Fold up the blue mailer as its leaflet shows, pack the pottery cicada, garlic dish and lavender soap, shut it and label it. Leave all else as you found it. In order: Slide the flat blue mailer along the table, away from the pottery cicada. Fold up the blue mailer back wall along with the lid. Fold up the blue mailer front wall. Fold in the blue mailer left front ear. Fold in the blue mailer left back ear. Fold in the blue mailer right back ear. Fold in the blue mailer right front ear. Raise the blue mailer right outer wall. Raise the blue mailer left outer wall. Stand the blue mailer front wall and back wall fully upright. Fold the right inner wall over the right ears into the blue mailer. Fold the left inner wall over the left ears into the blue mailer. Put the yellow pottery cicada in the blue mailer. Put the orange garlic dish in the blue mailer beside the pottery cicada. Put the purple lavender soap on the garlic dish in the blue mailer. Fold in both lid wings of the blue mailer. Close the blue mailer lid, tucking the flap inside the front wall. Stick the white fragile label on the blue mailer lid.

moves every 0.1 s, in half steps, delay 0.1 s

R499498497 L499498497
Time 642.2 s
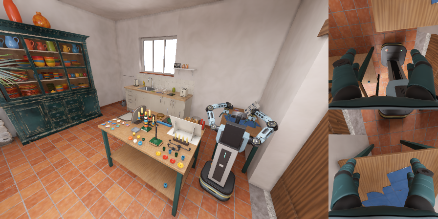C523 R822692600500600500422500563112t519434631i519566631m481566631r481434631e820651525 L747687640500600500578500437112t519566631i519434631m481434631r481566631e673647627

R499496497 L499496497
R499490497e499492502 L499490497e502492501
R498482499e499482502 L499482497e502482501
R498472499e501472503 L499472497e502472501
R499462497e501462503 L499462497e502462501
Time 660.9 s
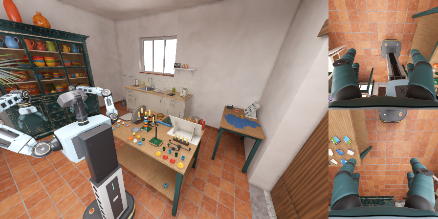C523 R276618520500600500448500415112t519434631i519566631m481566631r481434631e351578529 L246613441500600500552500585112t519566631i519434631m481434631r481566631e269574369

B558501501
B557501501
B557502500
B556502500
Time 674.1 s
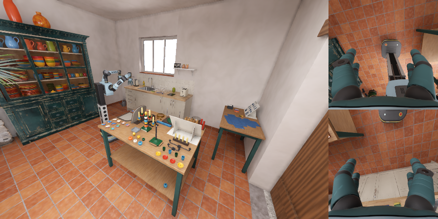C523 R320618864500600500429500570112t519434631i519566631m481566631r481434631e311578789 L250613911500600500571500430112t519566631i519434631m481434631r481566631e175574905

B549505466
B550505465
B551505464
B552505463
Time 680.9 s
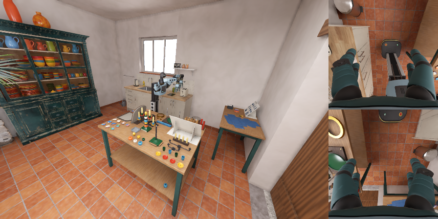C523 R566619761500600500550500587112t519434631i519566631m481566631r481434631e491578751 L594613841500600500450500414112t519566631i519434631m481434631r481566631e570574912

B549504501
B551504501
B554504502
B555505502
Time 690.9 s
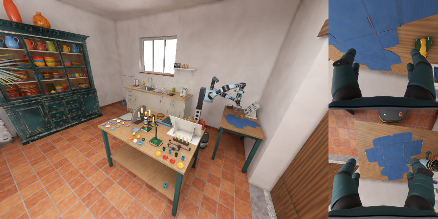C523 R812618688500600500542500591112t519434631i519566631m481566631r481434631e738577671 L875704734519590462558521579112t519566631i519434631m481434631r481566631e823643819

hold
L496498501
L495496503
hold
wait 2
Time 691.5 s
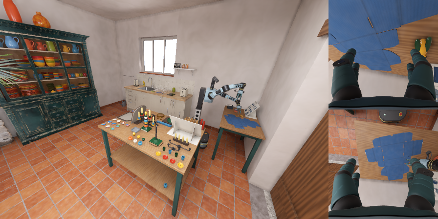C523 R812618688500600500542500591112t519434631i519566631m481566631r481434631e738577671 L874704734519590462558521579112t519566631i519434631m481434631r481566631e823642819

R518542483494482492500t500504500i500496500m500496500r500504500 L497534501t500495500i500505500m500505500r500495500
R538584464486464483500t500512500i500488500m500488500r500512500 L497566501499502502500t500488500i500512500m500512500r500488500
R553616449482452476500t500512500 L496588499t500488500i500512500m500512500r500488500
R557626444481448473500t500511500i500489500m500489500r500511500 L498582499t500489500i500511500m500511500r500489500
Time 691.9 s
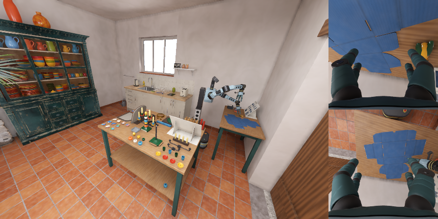C523 R816627684506600496531502595100t519442632i519559632m481559632r481441632e738580669 L874710734519590461559521578100t519558631i519441632m481441632r481559631e822645818

R557628444481446473500t500511500i500490500m500490500r500510500 L497556501t500489500i500511500m500511500r500489500
R554628446479444473500t500511500i500489500m500489500r500511500 Lt500489500i500511500m500511500r500489500
R554626446477444472500t500504500i500490500m500490500r500510500 L497506503t500489500i500511500m500511500r500489500
R556628446477446472500t500506500i500490500m500490500r500510500 Lt500490500i500511500m500511500r500489500
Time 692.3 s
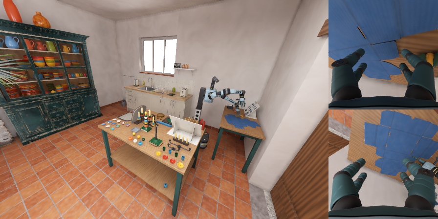C523 R827648674522597490501510599075t519456631i519546632m481546632r481454632e739588663 L874719734518590461559522578074t519544631i519454631m481454632r481546631e820649815

R559628445474448475500t500503500i500498500m500498500r500502500 Lt500496500i500504500m500504500r500496500
R557630444470450476500t500508499i500490499m500490499r500510499 Lt500497500i500504500m500504500r500496500
R557628444465450477500t500518497i500474495m500474495r500526495e528582485 Lt500497499i500504499m500504499r500496499
R557628444463452476500t500499500i500501500m500501500r500499500e527594487 Lt500489498i500516498m500516498r500484498
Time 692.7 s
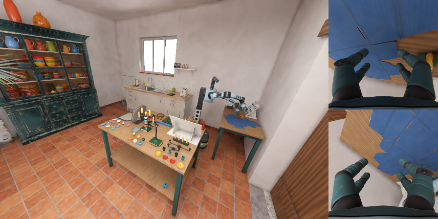C523 R837670665539591485473527593059t519462631i519538631m481538631r481462631e742599659 L874719734518590461559521578060t519537631i519461631m481461631r481539631e820649815

R557628444461452477500 Lt500496499i500506499m500506499r500494499
R557630444461454477500i500514501m500514501r500486501e530604503 Lt500502500i500498500m500498500r500501500
R556630446461454477500e538602514 Lt500506501i500494501
R554630448461456477500 Lt500504501
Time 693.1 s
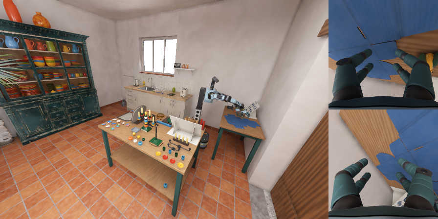C523 R848692655555581480455549574063t519460631i519539631m481539631r481461631e747614658 L874719734518590461559521578050t519533630i519467631m481467631r481533631e821649815

R542624459468462482500
R530612471477472487500e530602539 Li500499500
R513578485 Lr500501500
hold
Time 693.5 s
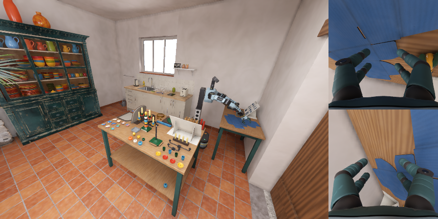C523 R856712648566572480446564554066t519459631i519541631m481541631r481459631e753631662 L874719734518590461559521578056t519536631i519464631m481464631r481535631e821649815

hold
R497502501499500497500
hold
hold
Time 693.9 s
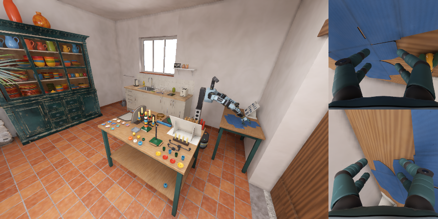C523 R857715647567571479447566553066t519459631i519541631m481541631r481459631e754636664 L874719734518590461559521578056t519536631i519464631m481464631r481536631e820649815

hold
R499518504499500502500 L497520501
R499538504501500503500 L499538504501500498500
R499544504 L497544501
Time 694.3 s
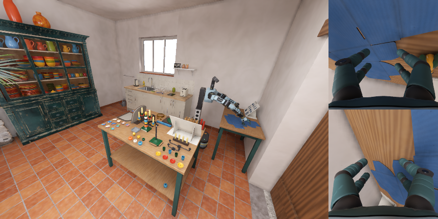C523 R857717647567571479446566553066t519459631i519541631m481541631r481459631e754637665 L874721734518590462559521578056t519536631i519464631m481464631r481536631e820650815

R496536505 L496536501
R492518512 L489520496
R486510517499500502500 L483514495
R483508516501500503500i500506501 L481512494
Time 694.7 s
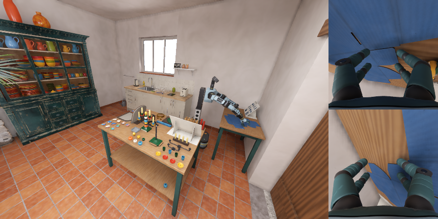C523 R856722649567572480446565553060t519459631i519535631m481541631r481459631e756641668 L874725734520590462559520578057t517537631i519464631m481464631r481536631e819652812

R474506515503498505500i500508501 L479512500
R461504517506498508500i500511501 L475512505
R450504520507498511500i500514500 L472512508t502497501
R443504522509496513500i500516500e470472468 L470512510
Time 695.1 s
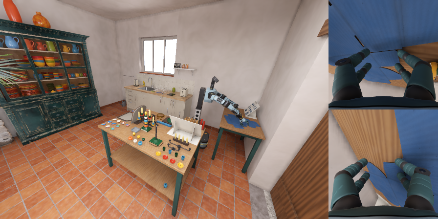C523 R852723651565574482443563554057t519459631i519532631m481541631r481459631e754640665 L872725734520591463560519578057t517537631i519464631m481464631r481536631e819652814

R440506523509496513500i500517500e473472471 L469512511
R440506525509496513500i500518500 L469512511t503498501
R438508525509496513500i500519499 L469512511
R438508525509496513500i500521499 L469512511t503500500
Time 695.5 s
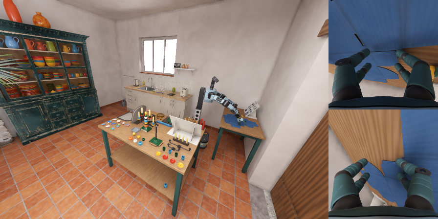C523 R843723655560579486438556555058t519459631i519534631m481541631r481459631e749635659 L868725735520590463560519578054t518534631i519464631m481464631r481536631e819652818

R438510525510496514500i500522499e466498475 L467512511t503501500
R437510527510496516500i500523499e463498476 L467512511t503502500e500502521
R439510527510496516500i500524498 L467512511
R439512527509496513500i500525498 L467512511t502503501
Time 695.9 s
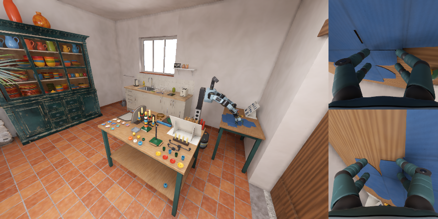C523 R833724658553584491433549556059t519459631i519535631m481541631r481459631e743633655 L863725736520590463560519578054t519534631i519464631m481464631r481536631e819652822

R439512527509496513500i500526498 L467512511
R437512529509496513500i500527498 L467512511t502503501
R439514527509496513500i500528497 L467512511
R449514524509498511500i500528497 L472512508t502503501
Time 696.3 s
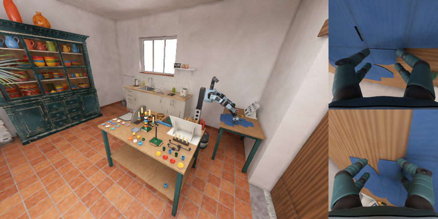C523 R823724663547588496428541556061t519459631i519537631m481541631r481459631e737631652 L859725738520590462560519578055t519535631i519464631m481464631r481536631e819652825

R461514517506498508500i500528496 L479512506
R476512511i500529496 L486514506t501503501
R486512506
Ri500528496 L492514504
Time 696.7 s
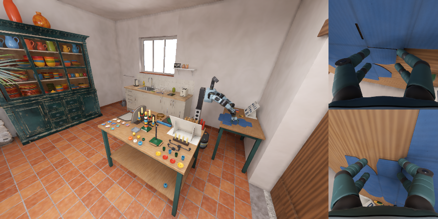C523 R818724665543590499425536556064t519459631i519539631m481541631r481459631e734630650 L856725739520590462560519578056t519536631i519464631m481464631r481536631e819652827

Ri500528496
hold
Ri500529496 Lt502503501
R493500496503502499500 L493500502
R493478487506504500500i500529496e487484494 L494478505
R500468481516514501500 L473468506499496502500
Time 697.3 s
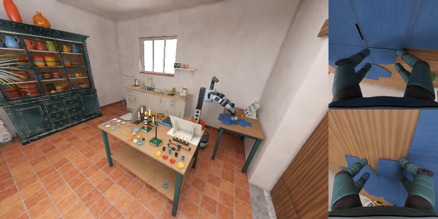C523 R818724665543590500425535556067t519459631i519542631m481541631r481459631e734630650 L856725739520591463560519578056t518536631i519464631m481464631r481536631e819652827

R510466480534526500500i500516496 L435468507504496499500
R519474481548538500500i500487502 L394482511509496499500t499499499
R522482482558546501500i500477504 L371494510511496497500t499498499
R524488482562548502500i500478503 L362500512513494498500t499498499
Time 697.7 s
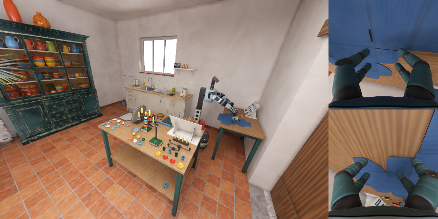C523 R819720662542590509433524570089t519459631i519564628m481541631r481459631e731629649 L847721740520591465558517579058t520538632i519464631m481464631r481536631e819651831

R526490483562550502500i500486501 L361502509513494498500
R526492483564550503500 L360502511513496498500e496520480
R524492482564550503500 L360502511513496498500
R524492482564550503500 L360502511514496496500
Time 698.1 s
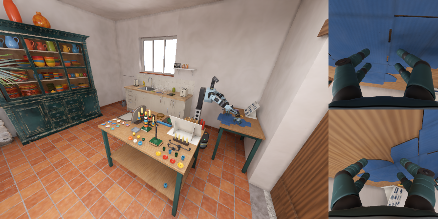C523 R823718659545584529457493590067t519459631i519543631m481541631r481459631e731635650 L824721741523593473556510582056t519536631i519464631m481464631r481536631e818654831

R524492484562550502500 L359502511514496496500
R524492484562550502500 L376508510513496498500
R524492484562550502500 L405520508511496499500
R524492484563550500500 L441532507
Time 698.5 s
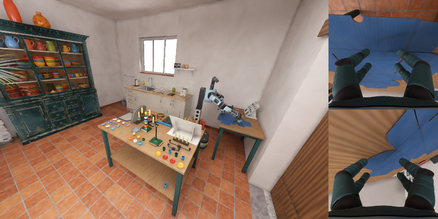C523 R828716657554572543484458589066t519459631i519541631m481541631r481459631e732643652 L801722743526595481554503584056t519536631i519464631m481464631r481536631e816659824

R525494487564550503500 L469538505
R525494487562550502500 L486538504
R524494489562550502500 L494534505
R523494488562550502500 L497526503
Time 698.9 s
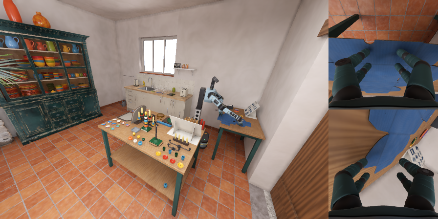C523 R833715654567555550509427568066t519459631i519541631m481541631r481459631e734649655 L794728744526595484553500585056t519536631i519464631m481464631r481536631e813664820

R523496488562548502500
R519506491552540501500
R515524498535528500500 Lt499500500
R514532515518516501500
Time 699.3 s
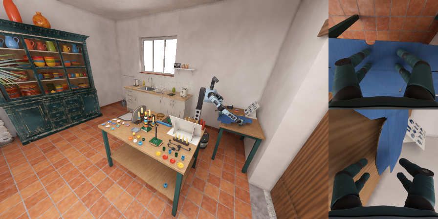C523 R837714651579539546526409533066t519459631i519541631m481541631r481459631e735655659 L793730744526595484553500585056t519536631i519464631m481464631r481536631e812665820

R517524534
R521510548 Lr500500501
R523500555
R522498557 L499494502i500499500
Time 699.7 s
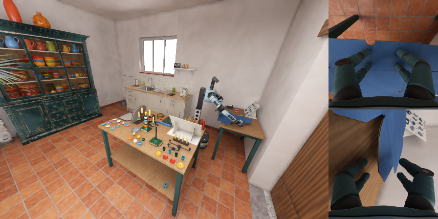C523 R840719655582536544528407524066t519459631i519541631m481541631r481459631e737658662 L793730744526595484553500585056t518536631i519464631m481464631r481536631e812665820

R523498560 L501478503
R518498550 L506460500497504497500t501500501
R511498531 L514450496494510494500
L526454491483522486500
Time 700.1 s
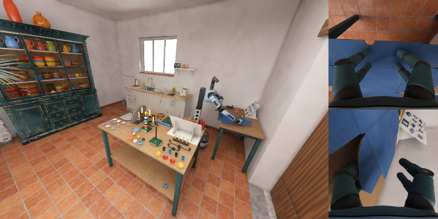C523 R844719664582536544528407524066t519459631i519541631m481541631r481459631e737659662 L794727744526595483553500585057t518536631i519464631m481464631r481536632e813664821

L542468486474536477500e520464544
L556484480463548470500t500500499e517462560
L563492478458554466500i500501500
L566494476456556466500
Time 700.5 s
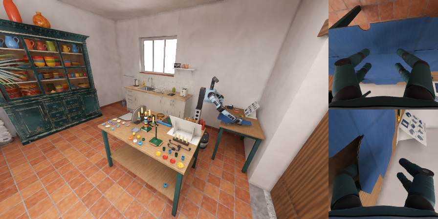C523 R845719666582536544528407524066t519459631i519541631m481541631r481459631e737659663 L800721741532588466568504573057t519536632i519463631m481464631r481536632e816658827

L566494476456556466500
L558504480462550467500r500500499
L544518486470538474500
L527532494480526483500
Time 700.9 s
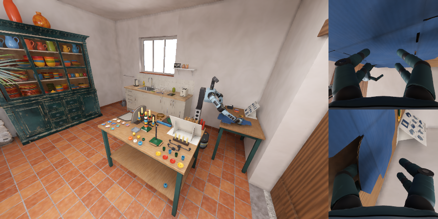C523 R845719666582536544528407524066t519459631i519541631m481541631r481459631e737659663 L812720735532570436588503548056t519536631i519464631m481464631r481536632e816654838

L513538500
L504534501
hold
hold
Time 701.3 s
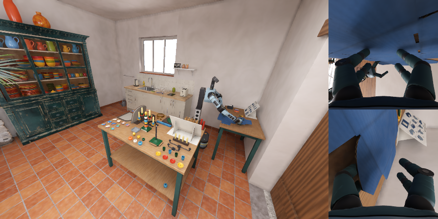C523 R845719666582536544528407524067t519458631i519541631m481541631r481459631e737659663 L815725734529561427593500537056t519536631i519464631m481464631r481536631e813657841

Rt500501500 Li500499500
R499498502500500500500 Lt500500501
R499498502t500502500
Lt500500501i500499501
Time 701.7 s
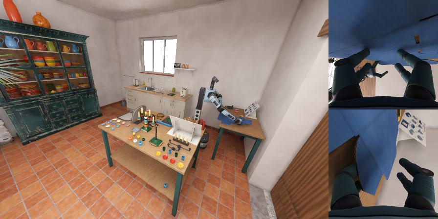C523 R845719666582536544528407524067t519458631i519541631m481541631r481459631e737659663 L815725734529561427593500537056t518536631i519464630m481464631r481536631e813657841

R499496504498498499500 Lt501500501
R489488524486490491500
R480480544470478482500
R470478556459470477500 L499514502
R466478556458464474500 Li500499501
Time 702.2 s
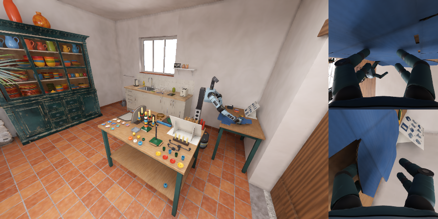C523 R843717669582536545522408532067t519458631i519541631m481541631r481459631e734659661 L815725734529561427593500537056t518536631i519464631m481464631r481536631e813657841

R463482553458462472500
R462486547460460473500t500503499
R460488540460460473500 Lt502499500
R462488534463458472500
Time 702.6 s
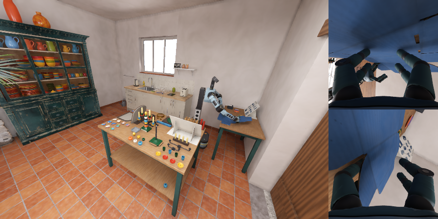C523 R837714678577535553498418557067t519459631i519541631m481541631r481457631e728658658 L815725734529561427593500537056t518536632i519464631m481464631r481536631e813657841

R462488528463458472500t500502500
R462490522465456472500r500504500 Li500498501
R464486516465456472500t500501501r500506501
R467482513465454472500r500508501
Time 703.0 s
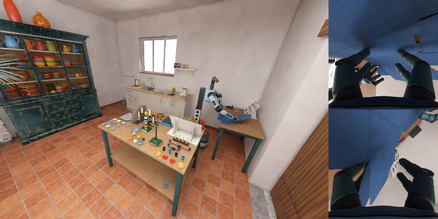C523 R830712682569536563470435570065t518460630i519541631m481541631r481454630e725657656 L815725734529561427593500537056t518536631i519465631m481464631r481536631e813657841

R467474511465454472500r500509501e502474486
R468468509462454474500r500510501e501468484 Lt501499500
R466462508460456473500r500510501
R464458510459458471500
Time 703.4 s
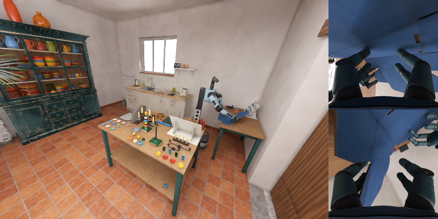C523 R824709684558539571443457570066t518459631i519541631m481541631r481456631e724654654 L815725734530561427593500537056t519537631i519465631m481464631r481536631e813657841

R459456512459460469500t500499500r500508500 Li500496500
R450456518458462468500 Lt501498500
R442460524458464466500
R437466529459466464500r500503499
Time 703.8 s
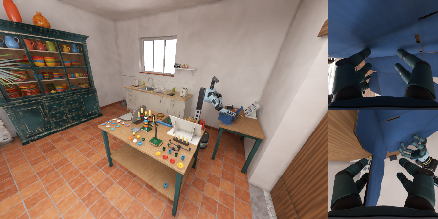C523 R817703686549547573422486561065t518460631i519541631m481541631r481462632e719648650 L815725734530561427593500538055t519537631i519465631m481464631r481536631e813657841

R431476533461466463500 Li500496500
R426486536464466460500r500501499
R428500536467466458500r500501500 Lt501498500i500495500
R431514535469466457500r500501500 Li500495501
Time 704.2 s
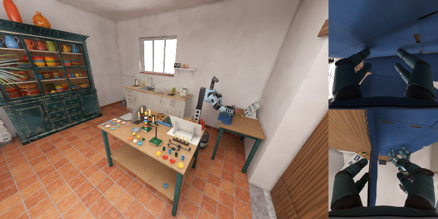C523 R806698690546554570412517545066t518459631i519541631m481541631r481462631e708642647 L816725734530561427593500538055t519536631i519465631m481464631r481536631e813657841

R437528533469464457500r500501500
R442538530472464456500r500501500
R447544528472464456500r500501500
R452550525472464456500r500500501
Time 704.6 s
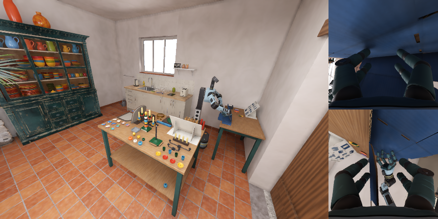C523 R795702696546555570414546521066t518459631i519541631m481541631r481461631e700641647 L816725734530561426593500538055t519536631i519465631m481464631r481536631e813657841

R458554521470466455500r500499500
R465552519471466458500
R477536514480476471500 Li500494500
R489520509 Lt501498501i500494501
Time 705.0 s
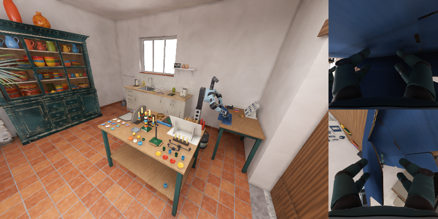C523 R787711700546554570427569495066t518459631i519541631m481541631r481458631e697643648 L816725734530561426593500537055t519536631i519465631m481464631r481536631e813657841

Rr500503500
Lt501498501i500494501
Rr500506500 Lr500501500
hold
R506490500505506510500r500507500 Li500493500r500502500
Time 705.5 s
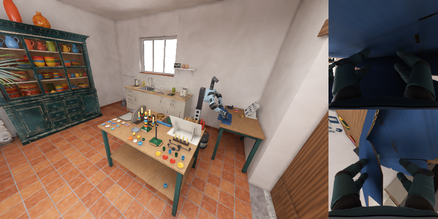C523 R786713700546554570433573488066t518459631i519541631m481541631r481456631e696644649 L815725734530561426593500537055t518536631i519465631m481464631r481535631e813657841

R520470496514518523500r500507501
R533452489524528537500r500507501
R543444484528534544500
R546444479531536547500 Lt501499500
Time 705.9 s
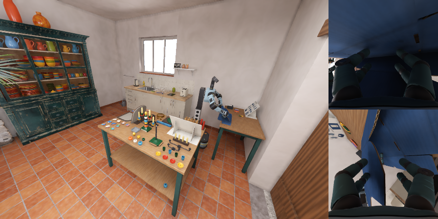C523 R788709700546554570425566499066t518459631i519541631m481541631r481461631e697643648 L815725734530561427593500538055t518535631i519464631m481464631r481536631e813657841

R551448472531538547500
R553454464531538547500r500500499 Lt501500500r500499500
R557460457531536547500r500499500
R562468450531536547500e549498496 Li500494501
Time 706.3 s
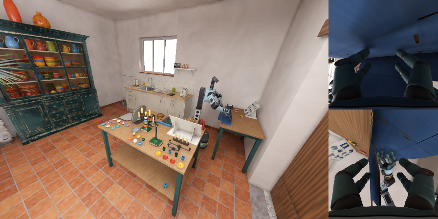C523 R797700695546554570412540527066t518459631i519541631m481541631r481463631e701641647 L816725734530561427593500538055t518535631i519464631m481464631r481536631e813657841

R567476445534536546500r500498500
R572488445538536541500r500498500
R572498445541538538500r500498500
R568508450542542534500 Lt502500500
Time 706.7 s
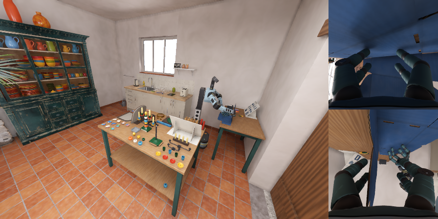C523 R808696686546553571414508550066t518459631i519541631m481541631r481460631e710642647 L815725734530561427593500537055t518536631i519464631m481464631r481536631e813657841

R564516455541544529500
R560522462540548527500
R557526465538548526500
R544524474531542522500
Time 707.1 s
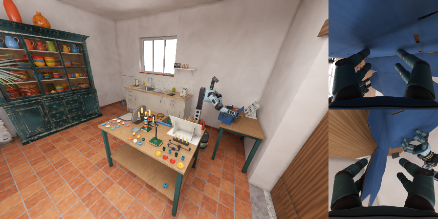C523 R820698678554544571430478568066t518459631i519541631m481541631r481459631e719647650 L815725734529561426593500537055t519536631i519464631m481464631r481536631e813657841

R526516485
Lt501500500i500493500
R503502499502504501500
hold
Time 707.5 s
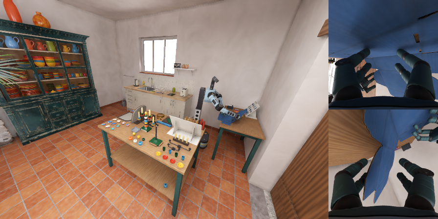C523 R825701674562541567446462575066t518459631i519541631m481541631r481459631e721649651 L815725734529561426593500537055t519536631i519464631m481464631r481536631e813657841

hold
R466500462t500505500i500495500m500495500r500505500 L489490509504500499500t501501500
R433500431497500501500t500506499i500489499m500489499r500510499 L478468516508504494500i500492501
R415500436490502514500t500504500i500495500m500496500r500504500 L460460527521512479500
